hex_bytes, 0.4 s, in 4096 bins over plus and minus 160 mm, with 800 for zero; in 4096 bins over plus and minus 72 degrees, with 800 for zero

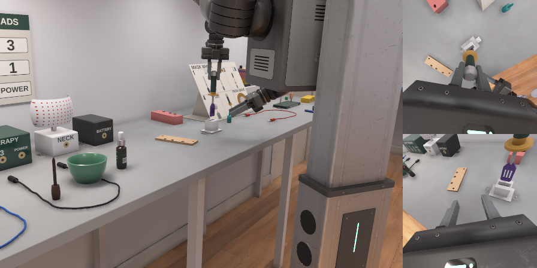R 136 290 1446, -85 52 1, 1 1 100, 52. L 58 166 1559, -1 100 0, 100 1 7, 26. Base. Camera 403, 1 26 97, 100 -4 0

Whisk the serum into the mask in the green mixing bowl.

7EA8057DB7FB8008038797FA7FF538800800800FFF800800800
